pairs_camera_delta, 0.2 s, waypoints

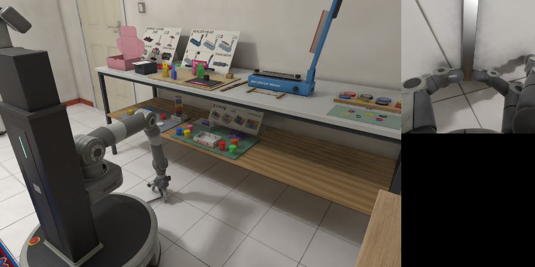R -262 437 1863, -1 88 47, -50 -41 76, 13, tips 0 -20 157, 30 107 170, 0 16 160, -30 108 170. Base. Camera 1211, -2 -90 -43

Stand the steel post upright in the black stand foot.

position x=-1 y=-8 z=-4 rotation rx=-0.2 ry=+0.0 rz=+0.0 grip=-13 thumb thumb_x=+0 thumb_y=+4 thumb_z=-1 index index_x=+0 index_y=-1 index_z=+1 middle middle_x=+0 middle_y=-5 middle_z=-2 ring ring_x=+0 ring_y=+1 ring_z=-1 | base forward=+0 left=+0 turn_left=+0.0
